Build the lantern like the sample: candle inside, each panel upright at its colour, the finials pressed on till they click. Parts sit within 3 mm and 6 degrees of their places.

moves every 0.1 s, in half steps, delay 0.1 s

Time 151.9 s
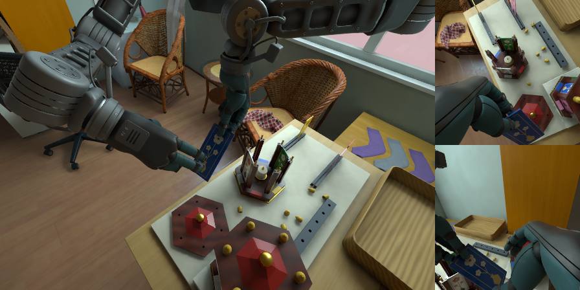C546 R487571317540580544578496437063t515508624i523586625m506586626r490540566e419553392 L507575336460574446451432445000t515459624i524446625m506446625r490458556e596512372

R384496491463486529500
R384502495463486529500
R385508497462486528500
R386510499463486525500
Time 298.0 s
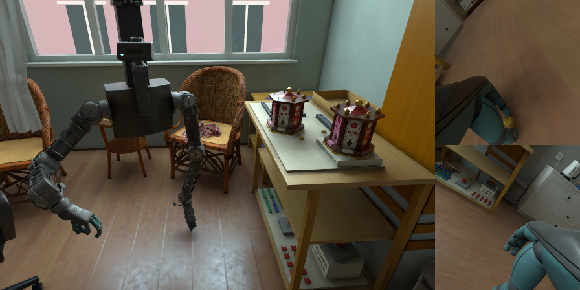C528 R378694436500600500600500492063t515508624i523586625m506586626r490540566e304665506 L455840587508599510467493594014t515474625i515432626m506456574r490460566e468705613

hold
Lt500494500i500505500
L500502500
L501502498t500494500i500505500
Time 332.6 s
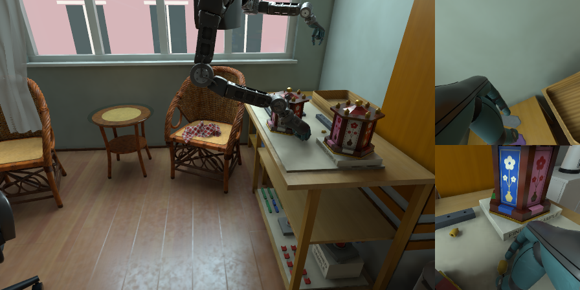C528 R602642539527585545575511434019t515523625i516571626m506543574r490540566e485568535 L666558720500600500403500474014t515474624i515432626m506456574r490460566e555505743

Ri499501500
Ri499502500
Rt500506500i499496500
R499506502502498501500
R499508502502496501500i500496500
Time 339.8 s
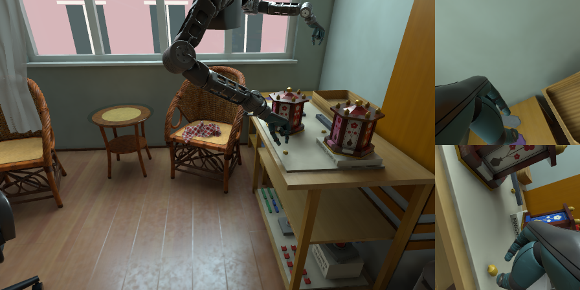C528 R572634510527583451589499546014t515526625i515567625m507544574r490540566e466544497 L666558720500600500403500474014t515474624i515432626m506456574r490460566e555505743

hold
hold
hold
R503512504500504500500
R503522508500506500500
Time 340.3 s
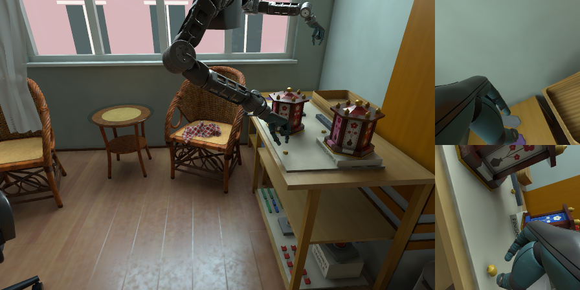C528 R572634510527583451589499546014t515526625i515567625m507544574r490540566e466544496 L666558720500600500403500474014t515474624i515432626m506456574r490460566e555505743

R504522506
R504516495
R505514489
R505516489
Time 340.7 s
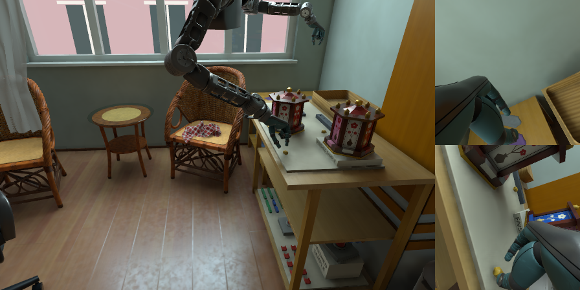C528 R573638510526583450590499544014t515526625i515567625m507544574r490540566e467548500 L666558720500600500403500474014t515474624i515432626m506456574r490460566e555505743

R507524486
R509530480
R507520486
hold
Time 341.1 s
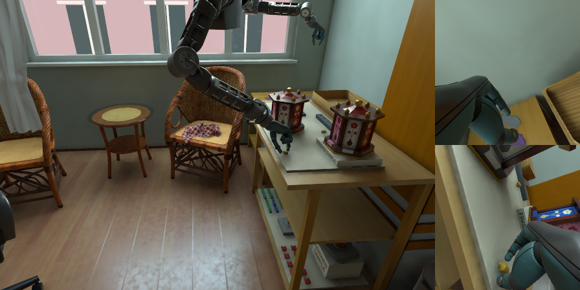C528 R574643507526583450590499544014t515526625i515567625m507544574r490540566e469550502 L666558720500600500403500474014t515474624i515432626m506456574r490460566e555505743

hold
hold
hold
R502502501500504500500t500506500i500497501
R504502502500508500500
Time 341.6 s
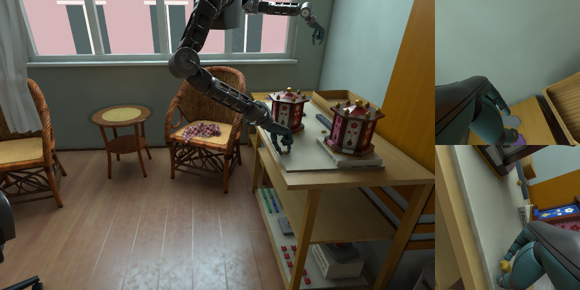C528 R574644506525583450590499544013t515527625i515567625m507544574r490540566e469551502 L666558720500600500403500474014t515474624i515432626m506456574r490460566e555505743

Rt500507500i500496500
Rt501506500i501494500
Rt501505500i501494500
Rt501503499i501496499
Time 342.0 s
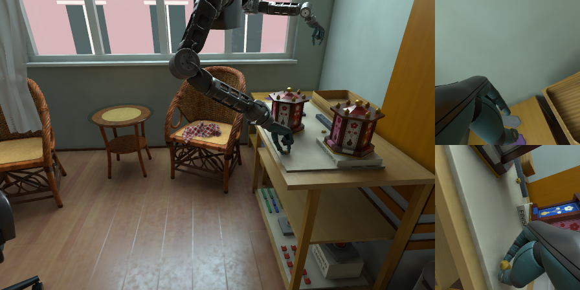C528 R575644507524583449591499541005t515533625i515563626m507544574r490540566e469552504 L666558720500600500403500474014t515474624i515432626m506456574r490460566e555505743

Rt501508497i501492497m500500499r500500499
R496502498t501513495i502487495m500500497r500500497
R496492503t501514495i502484494
R494478508499502502500t501511497i502487496m500500497r500500497
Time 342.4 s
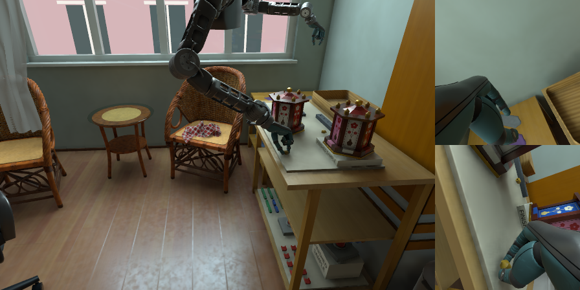C528 R575644507524583449591499541003t515535624i515562625m507544572r490540564e469552504 L666558720500600500403500474014t515474624i515432626m506456574r490460566e555505743

R492462516500514500500t500507498i501493498m500500497r500500497
R488452525500528500500t500505498i501494498m500500497
R483440545500544500500t500507498m500500497r500500497e471520557
R480428557499558502500m500500497e474534587
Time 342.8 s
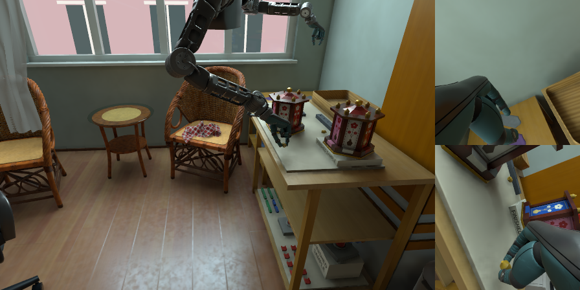C528 R572635511516583446596499527004t515533624i515561625m507544568r490540560e465551505 L666558720500600500403500474014t515474624i515432626m506456574r490460566e555505743

R481428564499568502500t501509498i501492498m500500497r500501498e484546617
R483432567497570501500t501510497i501490497m500500497r500501498
R486436571499570502500t501511497i502489497e522544635
R491438571503570499500t501512496i502487496m500501498r500501498e546538599
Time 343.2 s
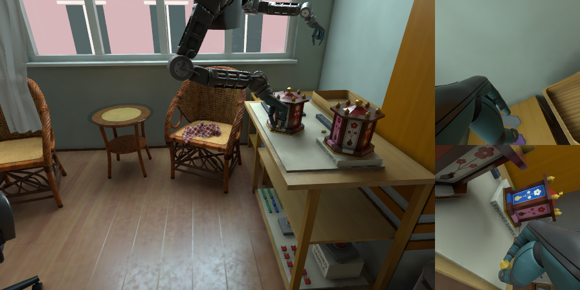C528 R567620524488583446598500478004t515534624i515562625m507544565r490541558e462559528 L666558720500600500403500474014t515474624i515432626m506456574r490460566e555505743

R495440571512566493500t501513496i502486496e554530554
R499442568520562485500r500501499e548522529
R498448565527558480500e530512545
R500452566531554473500i502486495e508502568
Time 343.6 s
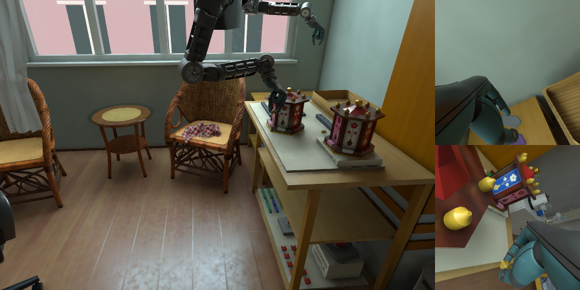C528 R565607540472590467576500435004t515534624i515561625m507545563r490542556e471566543 L666558720500600500403500474014t515474624i515432626m506456574r490460566e555505743

R500456566530550465500t501511497i502488496r500501500
R499458564528548460500t501507498i501493498m500500499
R500460564525544457500t501506498i501495498m499500500e469480552
R504464566523540451500m500500501r500499501e472486509
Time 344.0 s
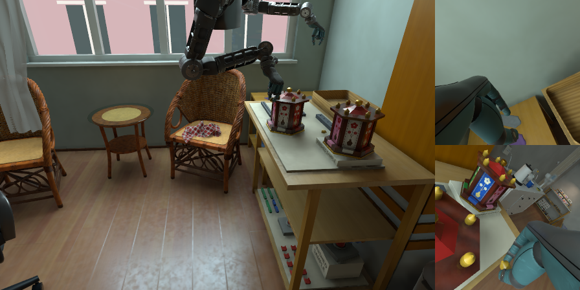C528 R566597555492600497547501412004t515534624i515561625m507545563r490543556e470564558 L666558720500600500403500474014t515474624i515432626m506456574r490460566e555505743

R506468567521534446500e474494466
R507474565519526441500i501493498m500500502r500499501e473496450
R508482566519516436500e465490452
R511490565518506433500r500500501e463484456
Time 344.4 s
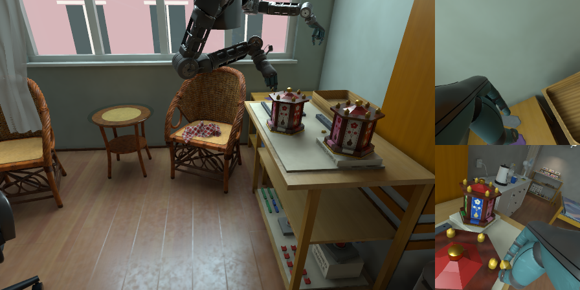C528 R569591570534594510526501403004t515534624i516562625m507545564r490542557e464562554 L666558720500600500403500474014t515474624i515432626m506456574r490460566e555505743

R512504559517500435500t501507498i501492498e471484453
R511518552517500437500t501509498i501491498m500500499r500500499e486492456
R508530535513500449500t501510497i502489497r500501499
R505536518511500463500t500508498i501491497m500500498
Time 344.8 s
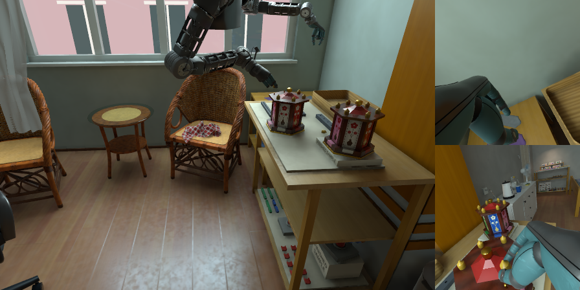C528 R572591583572567519525501403004t515534624i515562625m507545564r490542557e458560545 L666558720500600500403500474014t515474624i515432626m506456574r490460566e555505743

R502524505507500481500t500505499i501494498m500500499
R500508500503500493500m500500501
R500500500r500499501
Rt501507498
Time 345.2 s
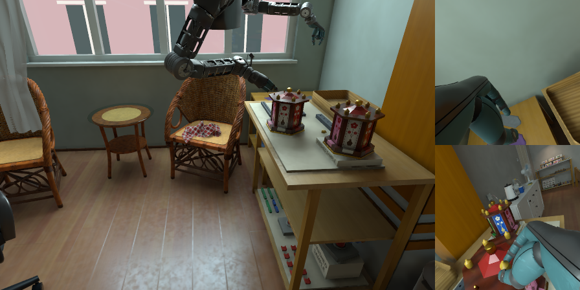C528 R573595584580556522525502403005t515533624i516561625m507545564r490543557e459560541 L666558720500600500403500474014t515474624i515432626m506456574r490460566e555505743

hold
hold
R500504500503500499500
R498510499506500496500
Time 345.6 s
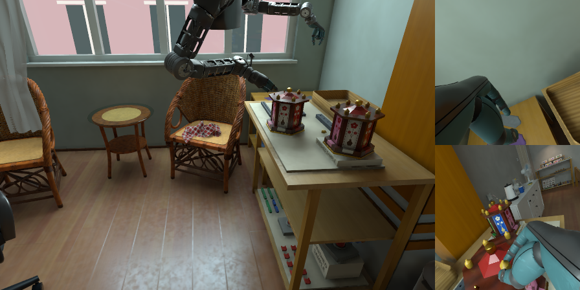C528 R573595584580556522525502403004t515534624i516562625m507545564r490542557e459560541 L666558720500600500403500474014t515474624i515432626m506456574r490460566e555505743

R498512499
R498510499
R500510500
R500510500
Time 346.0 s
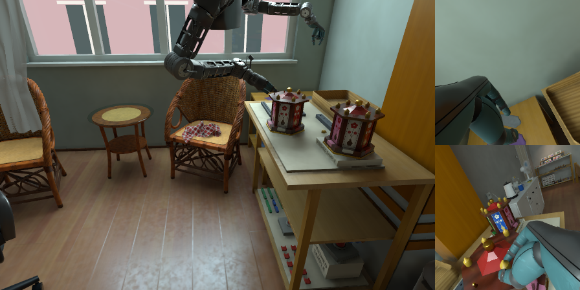C528 R573597584581554523525504403004t515534624i516562625m507545564r490542558e459560540 L666558720500600500403500474014t515474624i515432626m506456574r490460566e555505743

R500512500
R500510500
R500506500
hold
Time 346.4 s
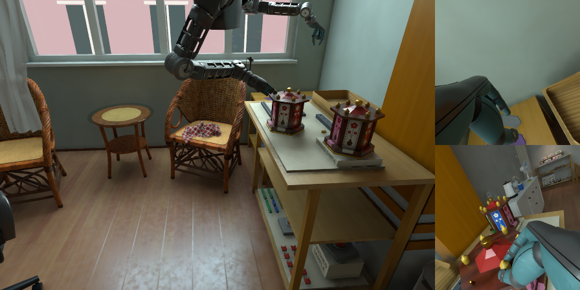C528 R573599584581554523525504403004t515534624i516562625m507545564r490542558e460560540 L666558720500600500403500474014t515474624i515432626m506456574r490460566e555505743

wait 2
R500502500t500503499i500497499
Rt501500500i500499500
Rt500498500i500502500
Rt500496500i500504500
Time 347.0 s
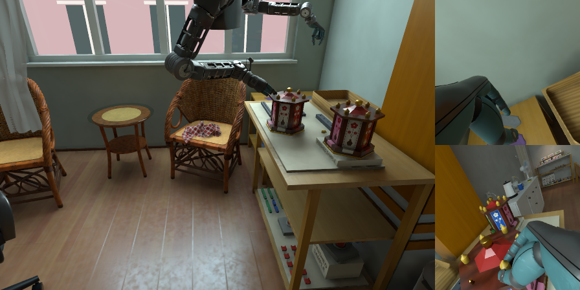C528 R573600584581554523525504403006t515533624i515563625m507545564r490542558e460560540 L666558720500600500403500474014t515474624i515432626m506456574r490460566e555505743

Rt500496500i500504500
R498498499t500496500i500502500m500500501r500500501
R486482496t500497500i500501500m500501503r500499504
R477466493499498502500t500498500m500499504r500499505
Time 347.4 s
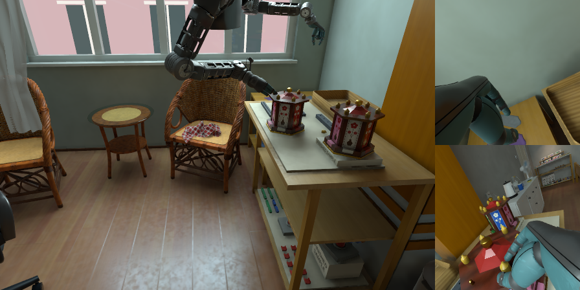C528 R572599584581554523525504403012t515528624i516566625m507545565r490542558e460560540 L666558720500600500403500474014t515474624i515432626m506456574r490460566e555505743

R486470493495486515500m500499503r500499505
R501482494491474529500t500499500m500498505r500499504
R513484495485464537500r500499503e515504469
R516486499478456541500m500499504e532512471
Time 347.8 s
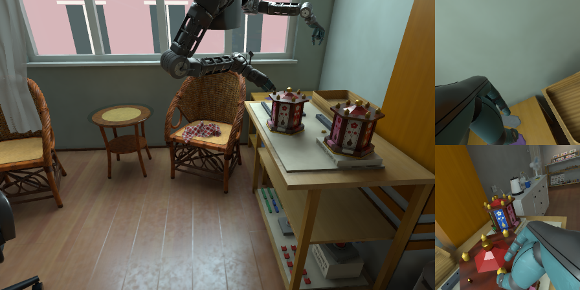C528 R570594583568566530537504407013t515527624i516567625m507543570r490540564e456558536 L666558720500600500403500474014t515474624i515432626m506456574r490460566e555505743

R514486502474454541500m500500502r500500501e543520480
R510488507470456541500m500501502e551524491
R506490512466456539500e559528501
R503494512465456536500
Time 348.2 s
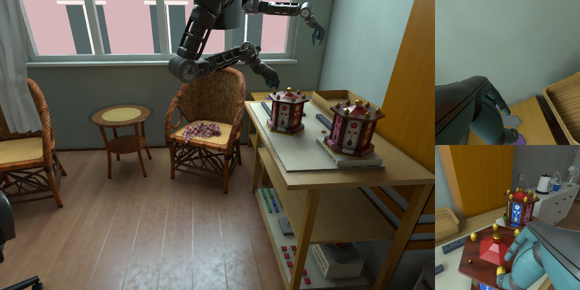C528 R571592584534589531565502424013t515527624i516567625m507543574r490540566e465561532 L666558720500600500403500474014t515474624i515432626m506456574r490460566e555505743

R499498515463460531500
R497500516463464527500
R496506514467474522500
R498508510474484518500
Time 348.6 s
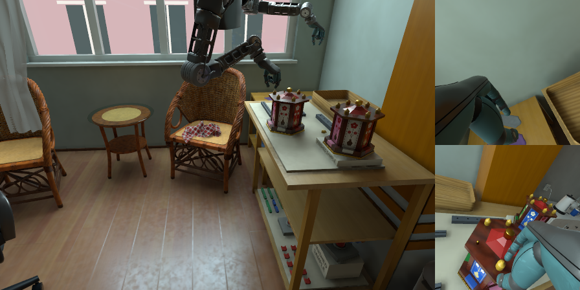C528 R570592586507599511584500445014t515527624i516567625m507544574r490540566e477567535 L666558720500600500403500474014t515474624i515432626m506456574r490460566e555505743

R497506505484494510500
hold
R500500500500500500500
hold
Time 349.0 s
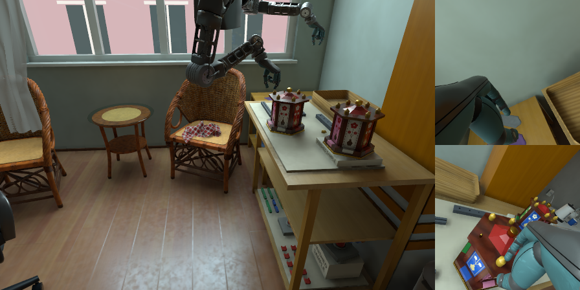C528 R569593587501600501586500449014t515527624i516567625m507544574r490540566e482568538 L666558720500600500403500474014t515474624i515432626m506456574r490460566e555505743

hold
R501502498
R503504499
R503504499
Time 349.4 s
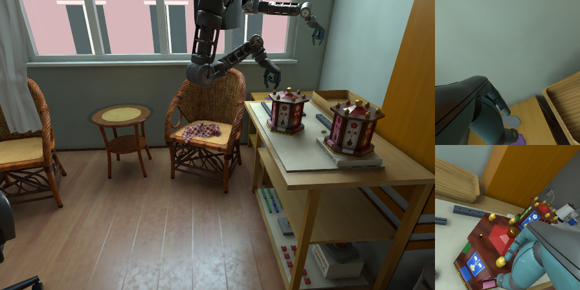C528 R569594587501600501586500449014t515527624i516567625m507544574r490540566e482568538 L666558720500600500403500474014t515474624i515432626m506456574r490460566e555505743

R502504501
R498508499
R496512500501498503500
R496514500i499501500e502500492
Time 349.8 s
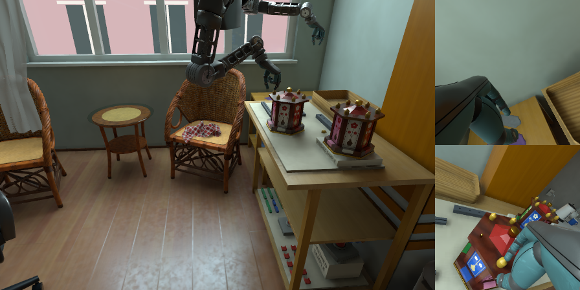C528 R570595587501600502586500449013t515527624i516566625m507544574r490540566e482568538 L666558720500600500403500474014t515474624i515432626m506456574r490460566e555505743

R493520501500500504500
R491524500501500507500i499502501
R488528501i499503502
R487532500i499505502
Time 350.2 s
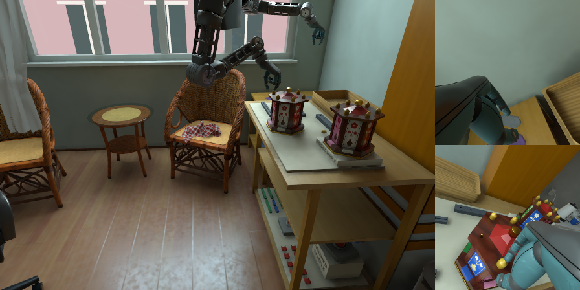C528 R570595587500600502586501450012t515527624i515564624m507544574r490540566e482568537 L666558720500600500403500474014t515474624i515432626m506456574r490460566e555505743

R484536501500498509500
R483538503i499509503
hold
R483536503500500509500i499512504
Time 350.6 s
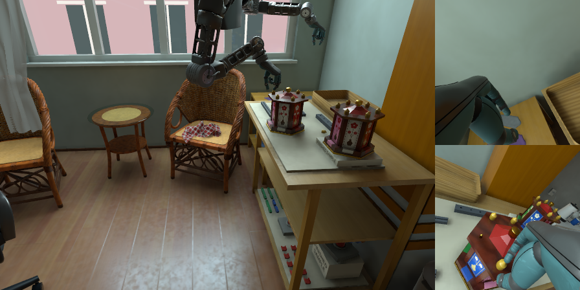C528 R570595587500600503587501450011t515526624i516561623m507544574r490540566e482568537 L666558720500600500403500474014t515474624i515432626m506456574r490460566e555505743

Ri498513504
Ri498514504
R488524501499500506500i498514504
R491512500498500504500i499514503
